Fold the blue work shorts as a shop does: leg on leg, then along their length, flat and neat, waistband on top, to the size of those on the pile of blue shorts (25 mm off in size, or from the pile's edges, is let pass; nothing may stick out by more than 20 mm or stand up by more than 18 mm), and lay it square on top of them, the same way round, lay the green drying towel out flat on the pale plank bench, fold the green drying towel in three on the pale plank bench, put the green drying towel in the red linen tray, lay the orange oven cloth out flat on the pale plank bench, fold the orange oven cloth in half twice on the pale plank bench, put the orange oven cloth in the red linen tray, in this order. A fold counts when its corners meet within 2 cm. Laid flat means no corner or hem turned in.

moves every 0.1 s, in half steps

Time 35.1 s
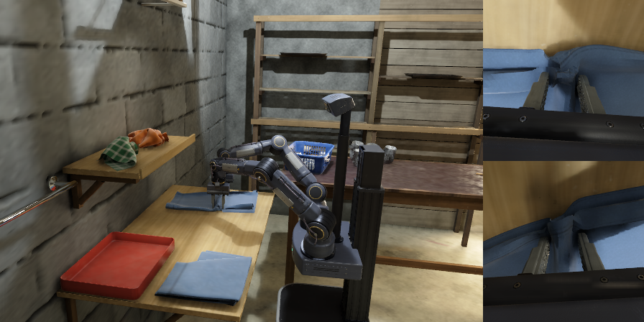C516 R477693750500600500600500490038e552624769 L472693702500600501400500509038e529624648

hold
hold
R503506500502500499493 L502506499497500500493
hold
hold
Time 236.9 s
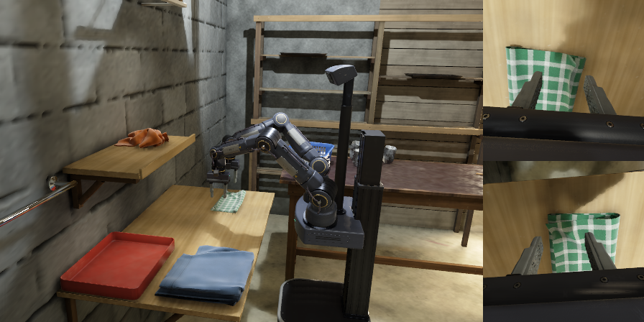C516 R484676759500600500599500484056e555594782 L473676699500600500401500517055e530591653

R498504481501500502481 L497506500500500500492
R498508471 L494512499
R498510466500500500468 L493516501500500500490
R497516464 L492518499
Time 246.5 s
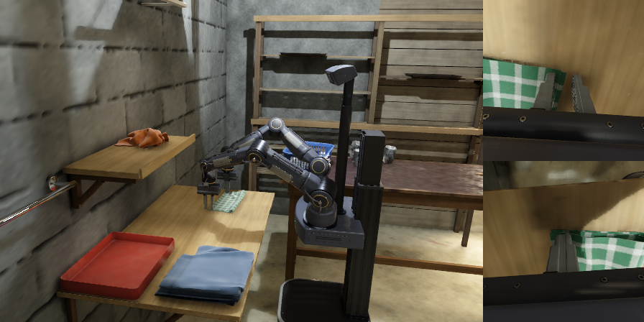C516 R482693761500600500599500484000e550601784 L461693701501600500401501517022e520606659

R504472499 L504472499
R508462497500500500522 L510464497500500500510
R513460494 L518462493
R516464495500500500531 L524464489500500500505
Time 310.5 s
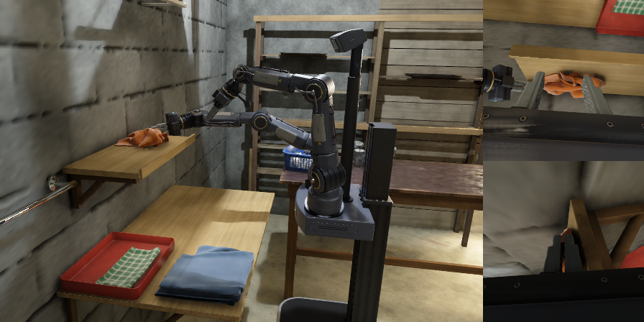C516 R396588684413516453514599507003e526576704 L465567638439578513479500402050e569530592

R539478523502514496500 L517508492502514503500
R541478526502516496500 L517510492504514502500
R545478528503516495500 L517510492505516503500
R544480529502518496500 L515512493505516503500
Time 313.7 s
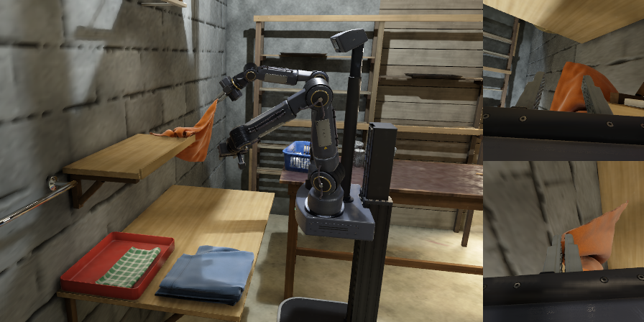C516 R467558714428563529559578477003e588529702 L485607637475554580406505467050e564533580

R555486492491494479500 L510536513504518502500
R554488490493490478500 L507536512504518502500
R554490488493488475500 L507534512504518505500e453512525
R556490486493486475500 L506534513504518505500
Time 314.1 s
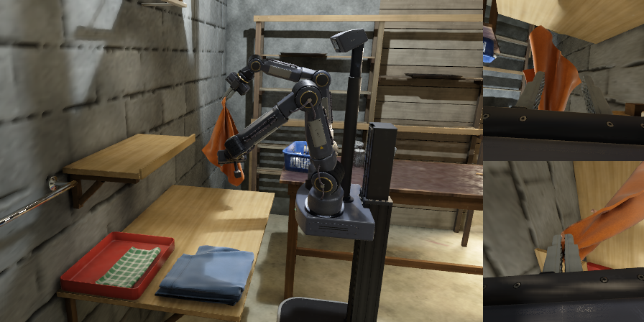C516 R479555712439577520573564477003e591529706 L487615640486551585402504481050e555535584

R557490485494486477500 L505534516505516503500
R557492485494486477500 L505536516505516503500
R552494485494488477500 L504534515505516503500
R547496485494490479500 L503530513502514503500
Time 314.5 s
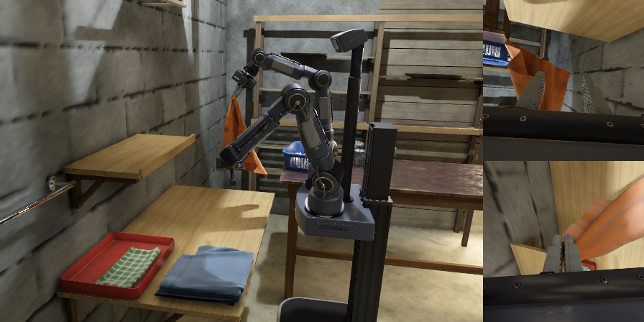C516 R490554709451586511584551482003e593530709 L487622643495548588400501493050e546539587

R537498489495492484500 L503522510502510503500
R527498492497494490500 L503514508501508502500
R516498495 L504508505
R509500498499498496500 L501502502500502500500
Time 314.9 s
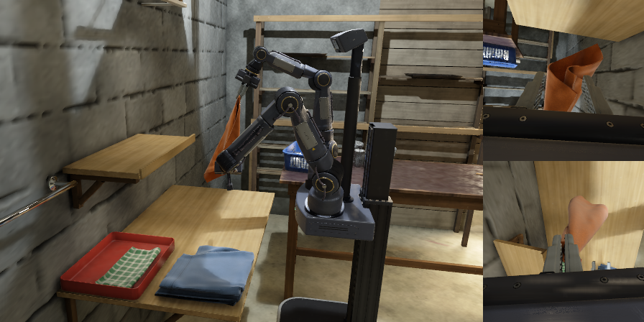C516 R495554707457590507589543485003e593530710 L487626645499547588400500499050e541541589

hold
hold
hold
hold
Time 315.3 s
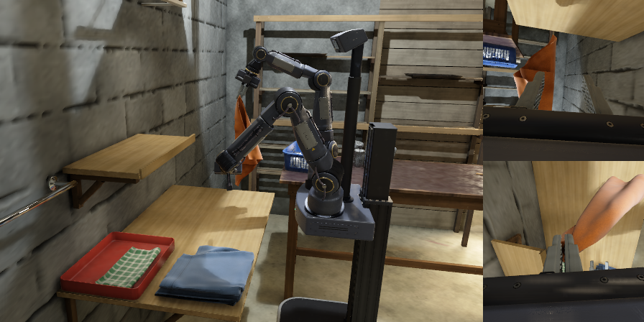C516 R496554707459591507590542485003e593530710 L487626645500547588400500499050e541541589

hold
R502500499
hold
hold
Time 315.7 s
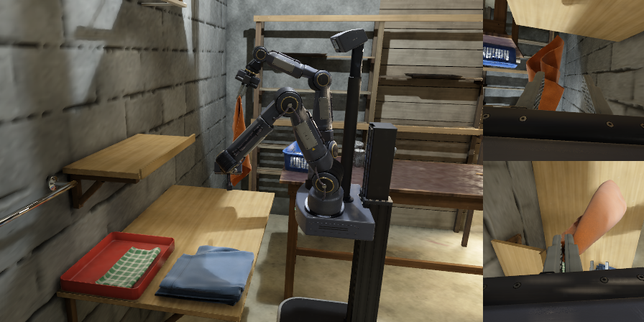C516 R496554707459591507590542485003e592530710 L487626645500547588400500499050e541541589

R503498500
hold
hold
hold
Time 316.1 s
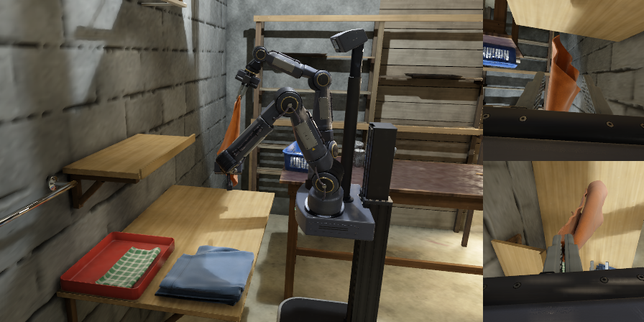C516 R495554707459591507590542485003e592530710 L487626645500547588400500499050e541541589

hold
hold
hold
hold
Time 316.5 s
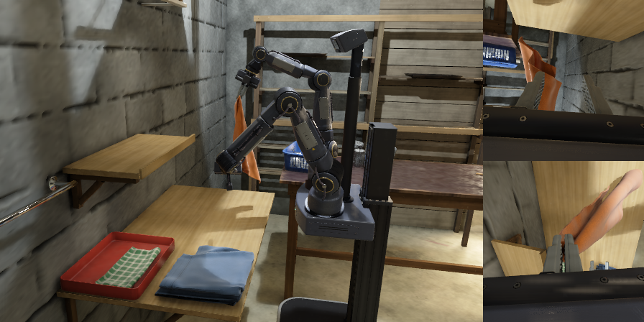C516 R495554707459591507590542485003e592530710 L487626645500547588400500499050e541541589

hold
hold
hold
hold
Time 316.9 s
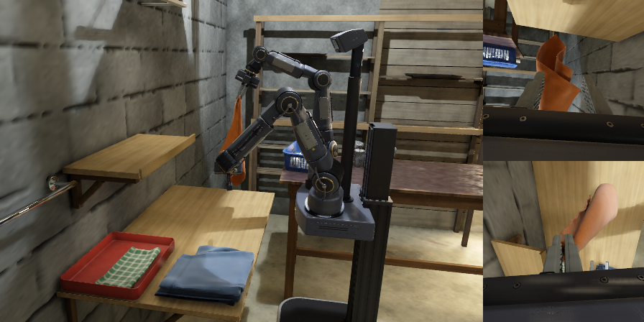C516 R495554707459591507590542485003e592530710 L487626645500547588400500499050e541541589

hold
hold
hold
hold
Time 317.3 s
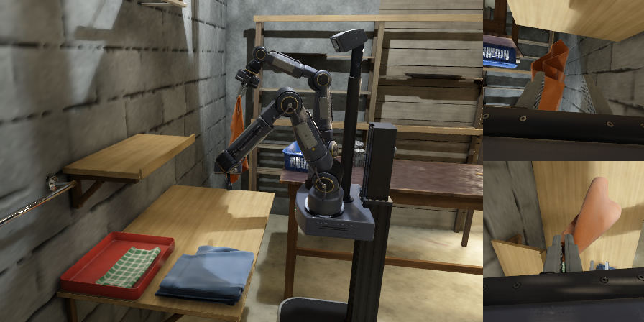C516 R495554707459591507590542485003e592530710 L487626645500547588400500499050e541541589

hold
hold
hold
hold
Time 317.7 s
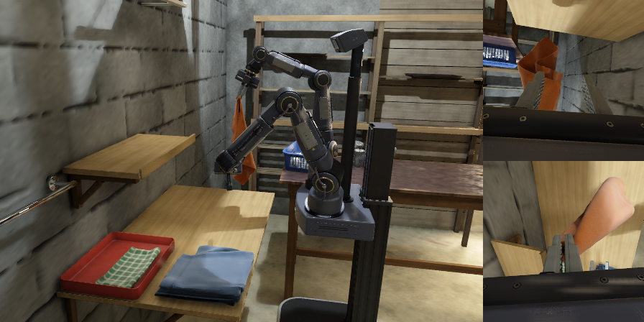C516 R495554707459591507590542485003e592530710 L487626645500547588400500499050e541541589

hold
hold
hold
hold
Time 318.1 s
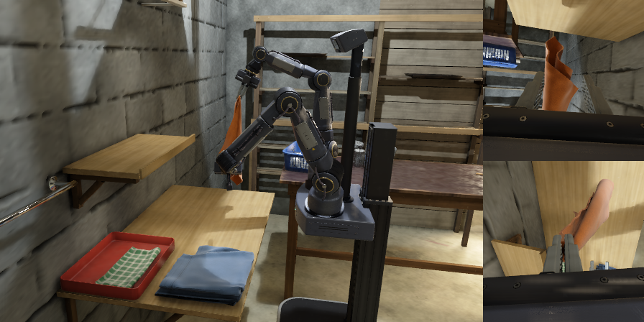C516 R495554707459591507590542485003e592530710 L487626645500547588400500499050e541541589

hold
hold
hold
hold
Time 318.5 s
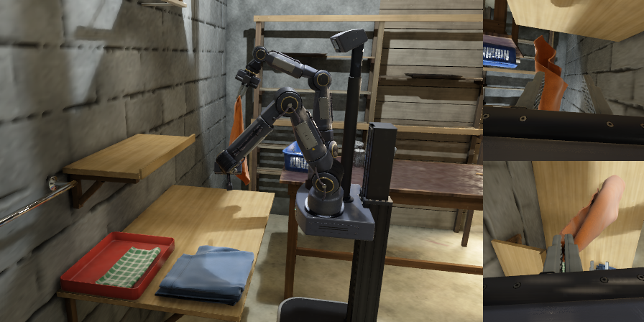C516 R495554707459591507590542485003e592530710 L487626645500547588400500499050e541541589

hold
hold
hold
hold
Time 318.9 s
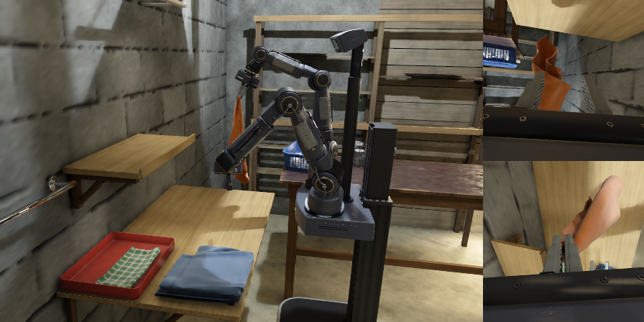C516 R495554707459591507590542485003e592530710 L487626645500547588400500499050e541541589

hold
hold
hold
hold
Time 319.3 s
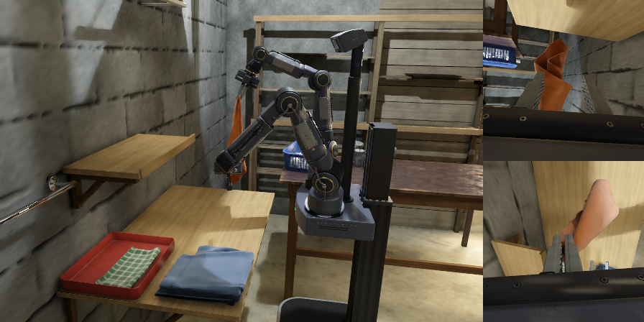C516 R495554707459591507590542485003e592530710 L487626645500547588400500499050e541541589

hold
hold
hold
hold
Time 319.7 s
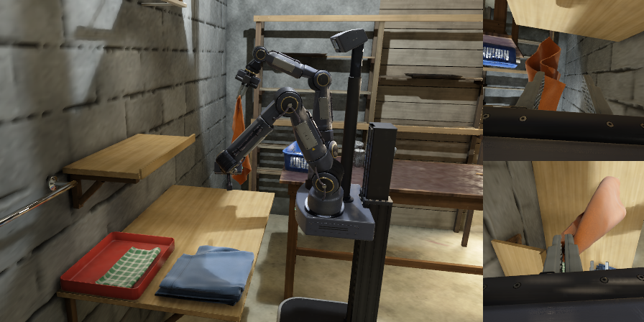C516 R495554707459591507590542485003e592530710 L487626645500547588400500499050e541541589

hold
hold
hold
hold
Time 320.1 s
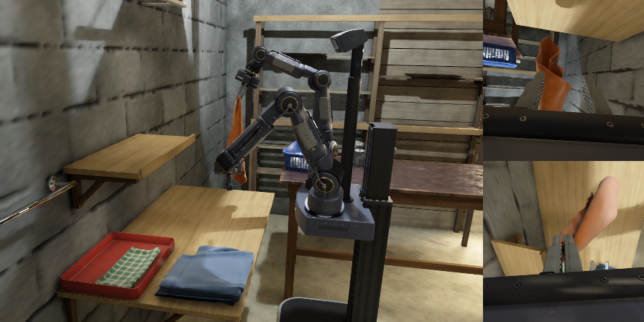C516 R495554707459591507590542485003e592530710 L487626645500547588400500499050e541541589

hold
hold
hold
hold
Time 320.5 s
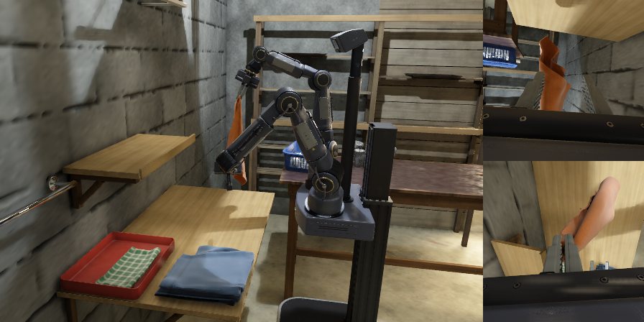C516 R495554707459591507590542485003e592530710 L487626645500547588400500499050e541541589

hold
hold
hold
hold
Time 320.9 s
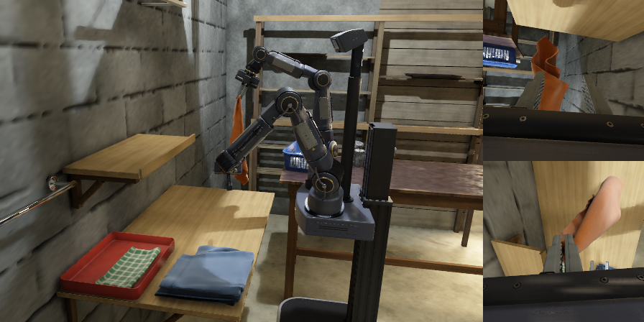C516 R495554707459591507590542485003e592530710 L487626645500547588400500499050e541541589

hold
hold
hold
hold
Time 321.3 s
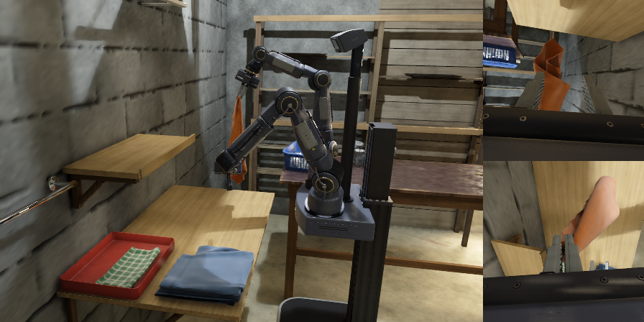C516 R495554707459591507590542485003e592530710 L487626645500547588400500499050e541541589

hold
hold
hold
hold
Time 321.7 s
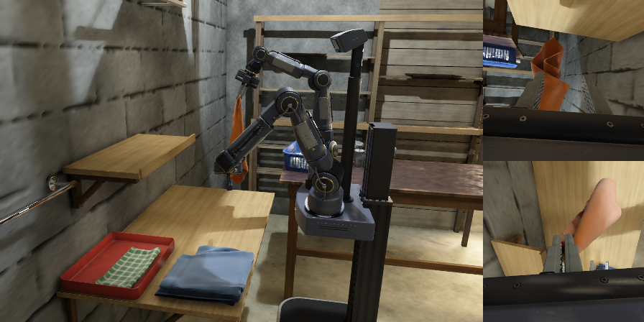C516 R495554707459591507590542485003e592530710 L487626645500547588400500499050e541541589

hold
hold
hold
hold
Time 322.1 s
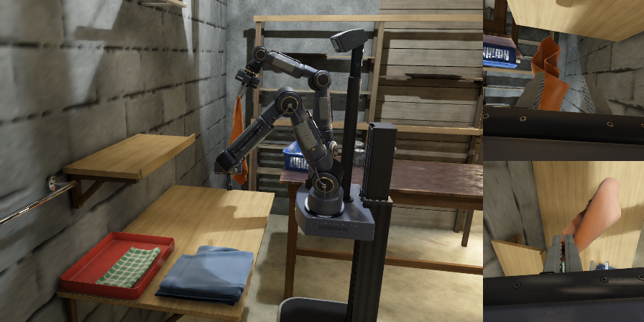C516 R495554707459591507590542485003e592530710 L487626645500547588400500499050e541541589

hold
hold
hold
hold
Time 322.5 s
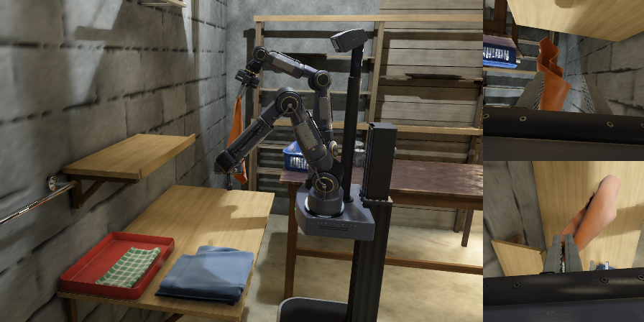C516 R495554707459591507590542485003e592530710 L487626645500547588400500499050e541541589

hold
hold
hold
hold
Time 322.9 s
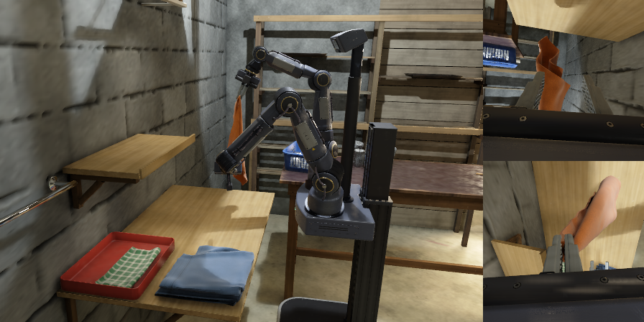C516 R495554707459591507590542485003e592530710 L487626645500547588400500499050e541541589

hold
hold
hold
hold
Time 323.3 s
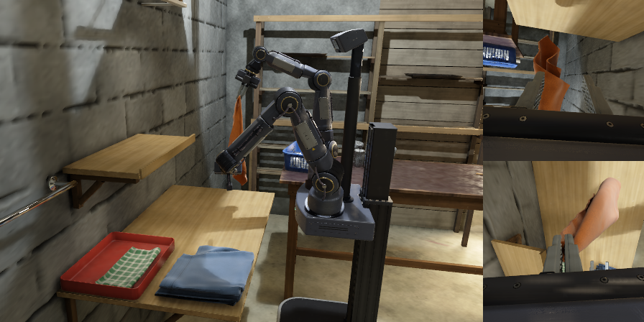C516 R495554707459591507590542485003e592530710 L487626645500547588400500499050e541541589

hold
hold
hold
hold
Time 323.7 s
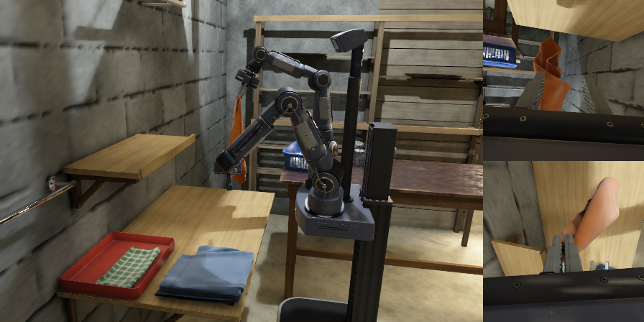C516 R495554707459591507590542485003e592530710 L487626645500547588400500499050e541541589

hold
hold
hold
hold
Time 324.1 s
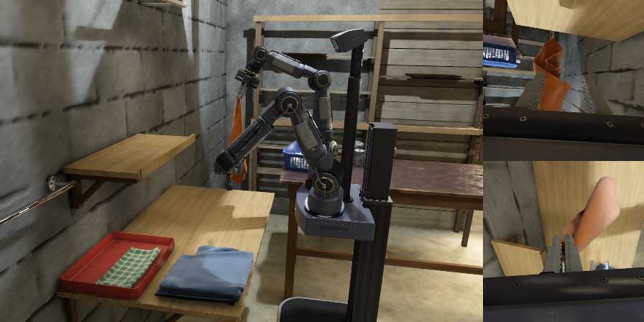C516 R495554707459591507590542485003e592530710 L487626645500547588400500499050e541541589

hold
hold
hold
hold
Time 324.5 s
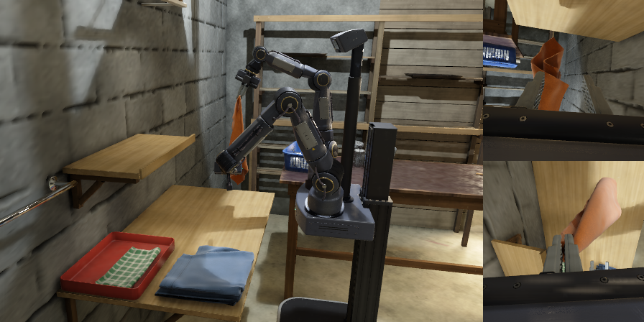C516 R495554707459591507590542485003e592530710 L487626645500547588400500499050e541541589

hold
hold
hold
hold
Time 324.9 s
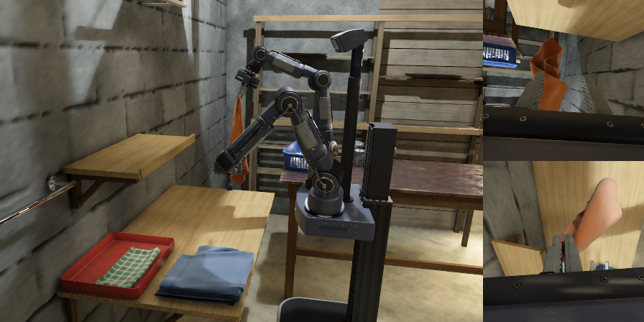C516 R495554707459591507590542485003e592530710 L487626645500547588400500499050e541541589

hold
hold
hold
hold
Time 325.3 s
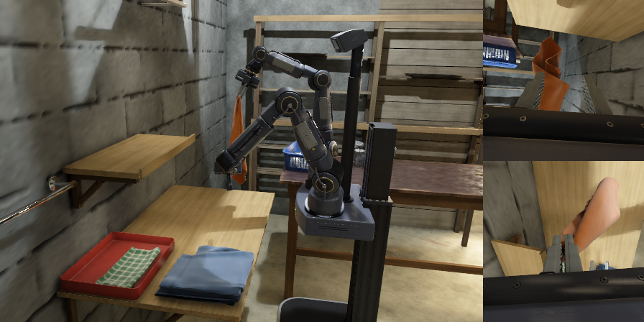C516 R495554707459591507590542485003e592530710 L487626645500547588400500499050e541541589

hold
hold
hold
hold
